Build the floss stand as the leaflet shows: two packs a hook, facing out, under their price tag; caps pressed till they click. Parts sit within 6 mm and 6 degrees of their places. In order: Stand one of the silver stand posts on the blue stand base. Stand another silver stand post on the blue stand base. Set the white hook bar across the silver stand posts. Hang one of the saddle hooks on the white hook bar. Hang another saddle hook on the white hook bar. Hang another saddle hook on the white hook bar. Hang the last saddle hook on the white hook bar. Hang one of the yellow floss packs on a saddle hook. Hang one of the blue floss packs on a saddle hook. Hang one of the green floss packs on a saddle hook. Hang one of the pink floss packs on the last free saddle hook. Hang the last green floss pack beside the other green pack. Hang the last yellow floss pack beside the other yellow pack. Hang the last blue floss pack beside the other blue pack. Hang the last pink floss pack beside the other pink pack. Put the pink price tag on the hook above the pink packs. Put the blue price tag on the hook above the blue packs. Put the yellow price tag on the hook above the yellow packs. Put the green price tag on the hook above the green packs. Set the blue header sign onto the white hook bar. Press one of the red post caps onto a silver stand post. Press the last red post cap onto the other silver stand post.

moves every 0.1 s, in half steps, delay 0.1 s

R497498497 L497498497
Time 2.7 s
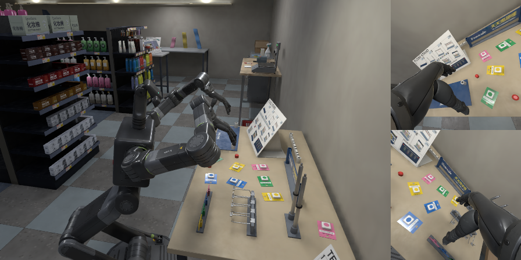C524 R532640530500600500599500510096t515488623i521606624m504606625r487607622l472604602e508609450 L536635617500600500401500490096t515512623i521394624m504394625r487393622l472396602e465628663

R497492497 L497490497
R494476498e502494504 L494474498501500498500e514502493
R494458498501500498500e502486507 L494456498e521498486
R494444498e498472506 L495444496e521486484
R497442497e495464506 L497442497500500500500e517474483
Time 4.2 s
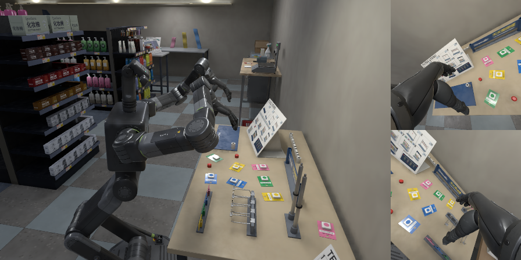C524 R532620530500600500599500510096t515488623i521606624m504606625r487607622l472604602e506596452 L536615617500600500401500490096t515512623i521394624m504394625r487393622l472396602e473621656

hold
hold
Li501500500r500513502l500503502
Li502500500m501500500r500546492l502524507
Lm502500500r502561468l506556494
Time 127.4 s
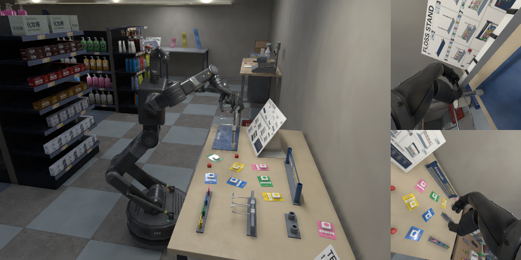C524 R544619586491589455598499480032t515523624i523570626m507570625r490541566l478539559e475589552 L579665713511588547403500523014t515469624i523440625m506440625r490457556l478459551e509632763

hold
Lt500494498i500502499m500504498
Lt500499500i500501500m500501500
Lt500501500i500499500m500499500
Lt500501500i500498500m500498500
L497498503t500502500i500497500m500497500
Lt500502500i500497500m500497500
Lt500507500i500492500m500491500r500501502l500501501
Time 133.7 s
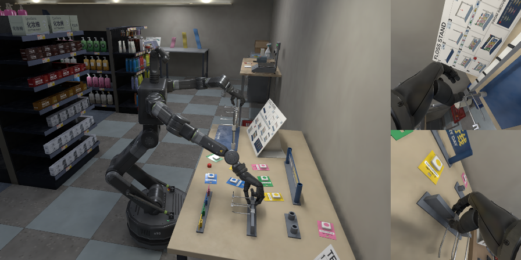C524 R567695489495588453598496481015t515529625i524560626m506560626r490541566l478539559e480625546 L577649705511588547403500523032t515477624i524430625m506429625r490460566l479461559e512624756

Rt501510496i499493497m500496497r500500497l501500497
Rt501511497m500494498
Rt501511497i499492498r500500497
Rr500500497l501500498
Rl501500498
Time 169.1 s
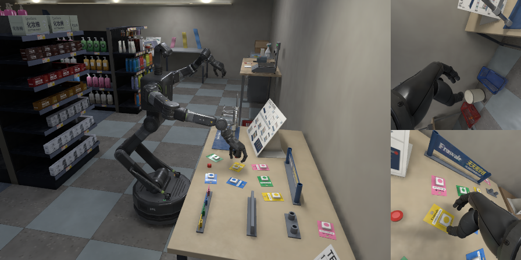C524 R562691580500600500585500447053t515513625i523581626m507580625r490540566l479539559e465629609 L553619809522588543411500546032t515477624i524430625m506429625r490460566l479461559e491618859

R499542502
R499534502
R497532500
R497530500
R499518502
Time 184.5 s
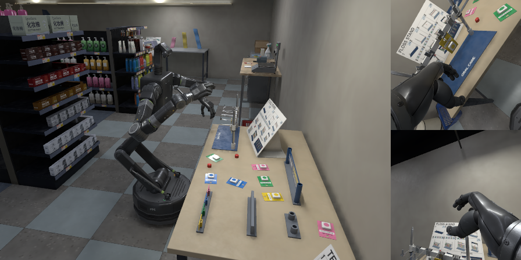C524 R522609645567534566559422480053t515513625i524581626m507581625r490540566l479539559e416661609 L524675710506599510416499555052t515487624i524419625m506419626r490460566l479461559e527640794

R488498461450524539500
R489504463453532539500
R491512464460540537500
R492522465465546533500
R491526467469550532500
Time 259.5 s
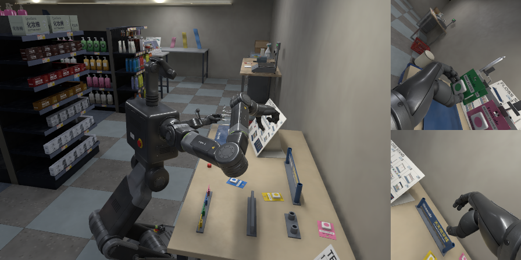C524 R588619536539590518583457536053t515513625i524581626m507581625r490540566l479539559e532617447 L553682721598495483483500401035t514480624i524430625m506430625r490457556l478458551e438679661

L519504495
L522502495
L524498496
L525500495
L519504495
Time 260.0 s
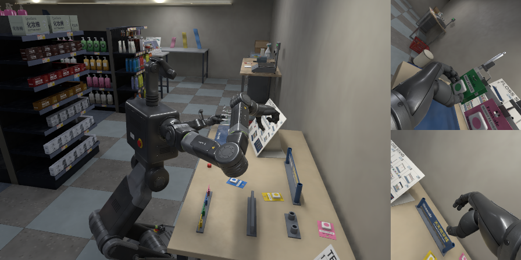C524 R588619536539590518583457536053t515513625i524581626m507581625r490540566l479539559e532617447 L559683719598495483483500402035t514480624i524430625m506430625r490457556l478458551e444678659

L513500497
hold
hold
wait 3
L496500502
hold
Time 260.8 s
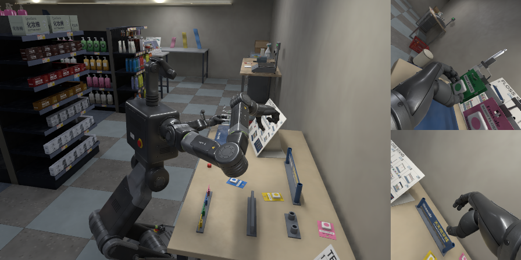C524 R588620536539590518583457536053t515513625i524581626m507581625r490540566l479539559e532617447 L561683719598495483483500401035t514480624i524430625m506430625r490457556l478458551e448678658

hold
hold
Lt501491499i500505499m500504499
Lt500497500i500502500m500502500
Lt500501500i500499500m500499500
Lt500501500i500498500
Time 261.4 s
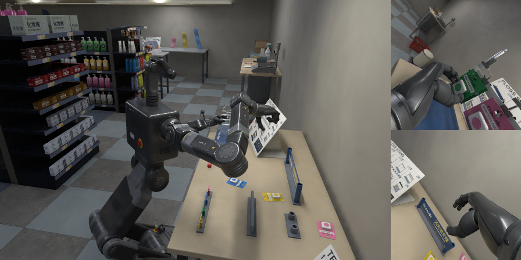C524 R588620536539590518583457536053t515513625i524581626m507581625r490540566l479539559e532617447 L561683719598495483483500401036t514480624i524430625m506429625r490457556l478458551e447678658

Lt500501500i500498500m500498500
Lt500502500i500497500m500497500
Lt500505500i500493500m500493500r500501501l500501501
Lt501506500i500492500m500492500r500501502
Lt501504500r500502506l500501504
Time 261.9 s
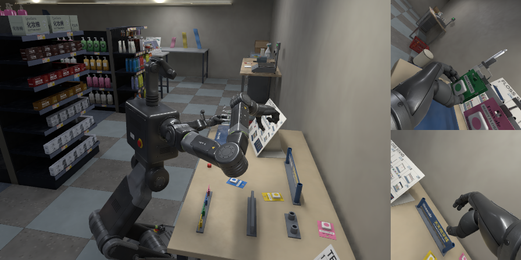C524 R588620536539590518583457536053t515513625i524581626m507581625r490540566l479539559e532617447 L561683719598495483483500401043t514484624i524425625m506425625r490457556l478459551e447678658

Lr500501504l500501504
Lr500503505l501501506
Lr500502503
R498502499500498500500 L494498501r500501503l501501504
R504526493496488502500 L472500506r500500502l500500502
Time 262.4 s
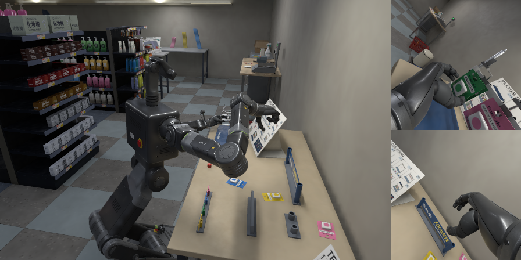C524 R588620536539590518583457536053t515513625i524581626m507581625r490540566l479539559e532617447 L561683719598495483483500401053t515488624i524419625m506419625r490461563l479461557e447678658

R510554482491474505500 L444502511
R517584473487460510500 L425502513r500499501
R519602467484452510500 L422500514r500499501
R523612465483448512500 L425502513
R525614463480446512500 L433502512r500500501
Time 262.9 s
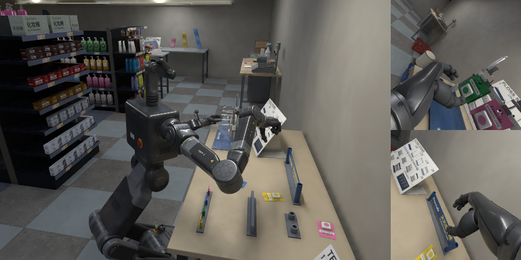C524 R591635531529594518573466559053t515513625i524581626m507581625r490540566l479539559e529636445 L548684721598495483483500401053t515488624i524419625m506419625r490460565l479461559e434680661

R525612463481446510500e486526499 L458500507
R523614465481446510500e497498497
R525616466481446510500e510478500
R525612469481448510500 L500500500
R519586474485458509500
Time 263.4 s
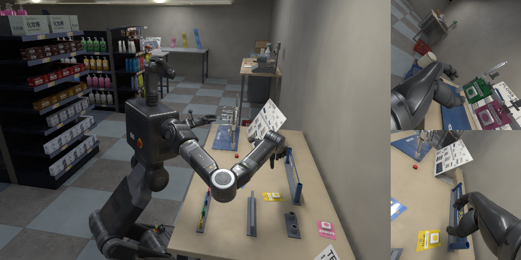C524 R596666521511599512539485591053t515513625i524581626m507581625r490540566l479539559e527642445 L539684723598495483483500401053t515488624i524419625m506419625r490460566l479461559e425681662

R513564477488468505500e525474513
R510552482492474504500e522516521
R509552486492476504500e523546529
R509554486491476505500e522554533
R509548486491478505500e523546535
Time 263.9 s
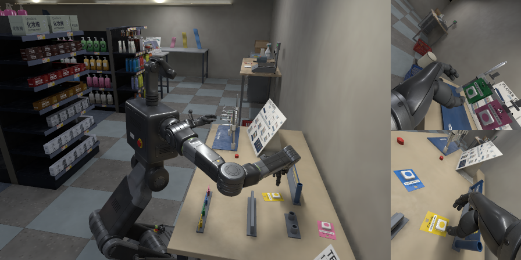C524 R600684515503600504511496599053t515513625i524581626m507581625r490540566l479539559e534639450 L539685723598495483483500401053t515488624i524419625m506419625r490460566l479461559e425681662

R505528494495486503500 L499498502
R501508498
hold
hold
R497498500
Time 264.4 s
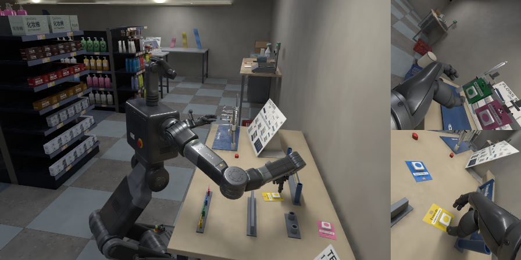C524 R602691514500600500501500600053t515513625i524581626m507581625r490540566l479539559e537646455 L539685723598495483483500401053t515488624i524419625m506419625r490460566l479461559e425681662

R497508500500498500500
R496526502
R493538502500498500500
R494538501
R497534500
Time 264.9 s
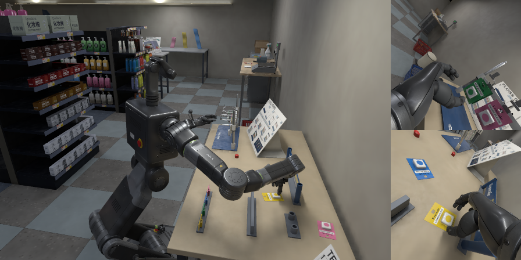C524 R601696514500600500500500600053t515513625i524581626m507581625r490540566l479539559e536648455 L539685723598495483483500401053t515488624i524419625m506419625r490460566l479461559e425681662

R499532502
R499524502
hold
hold
hold
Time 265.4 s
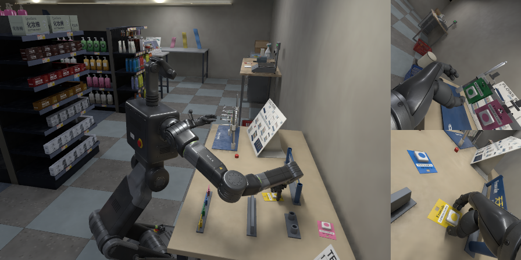C524 R601703514500600500499500600053t515513625i524581626m507581625r490540566l479539559e536651456 L539685723598495483483500401053t515488624i524419625m506419625r490460566l479461559e425681662

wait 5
Rt500505500i500495500m500495500
hold
Ri500495500m500495500
Rt500504500i500494500m500495500
Rt500504500i500494500m500495500
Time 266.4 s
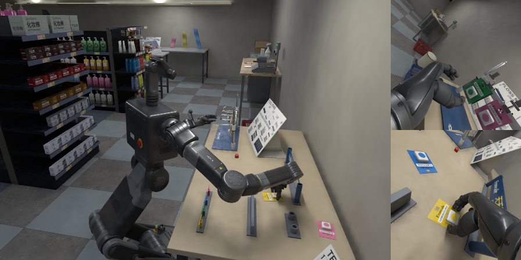C524 R601703514500600500499500600044t515517625i524576626m507576625r490540566l479539559e536651456 L539685723598495483483500401053t515488624i524419625m506419625r490460566l479461559e425681662

Rt500504500i500494500m500495500
Rt500501500i500494500m500495500
Rt500503499i500498499m500499499
R498498499t500508498i500497499m500498499r500500498l500500499
Rt501514498i499497499m499497499r500500497l501500497
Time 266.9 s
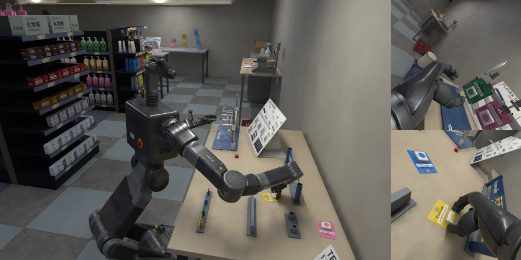C524 R601703514500600500499500600037t515518625i524570626m507570625r490540566l479539559e536651456 L539685723598495483483500401053t515488624i524419625m506419625r490460566l479461559e425681662

Rt501513498i499495499
Ri499493499m500494499r500500497l501501497
Rm500494498r500500497l501500498
Rl500500498
Rr500500497l500500498
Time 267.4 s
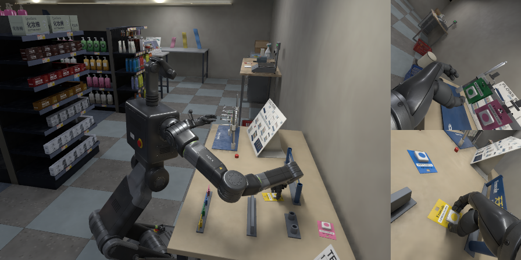C524 R601703514500600500500500600035t515521624i524571626m506571625r490540562l479540555e536651456 L539685723598495483483500401053t515488624i524419625m506419625r490460566l479461559e425681662

R499494502 L497492500
R499476502r500501497l500501498 L497464500
R499452502 L499432502
R497424503504504501500 L499400502
R497410510512508502500r500501498l500501498 L497386500
